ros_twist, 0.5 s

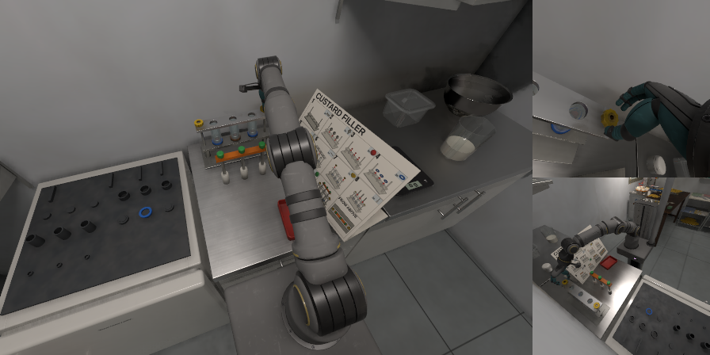R 707 -105 199, 4 -1 -100, 94 -33 4, 40, tips 13 13 104, 20 66 105, 5 66 105. Base. Head -19 52. Camera 12 134 691, 59 -21 -78, -33 -94 0

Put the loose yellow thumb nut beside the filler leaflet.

twist: {linear: {x: 0.000, y: 0.002, z: -0.016}, angular: {x: 0.00, y: -0.01, z: -0.01}}
gripper: {position: 0.040}
thumb: {thumb_x: 0.000, thumb_y: 0.003, thumb_z: 0.001}
index: {index_x: 0.000, index_y: -0.002, index_z: 0.000}
middle: {middle_x: 0.000, middle_y: -0.002, middle_z: 0.000}
cmd_vel: {linear: {x: 0.000, y: 0.000}, angular: {z: 0.000}}
head: {pan: 0.00, tilt: 0.00}
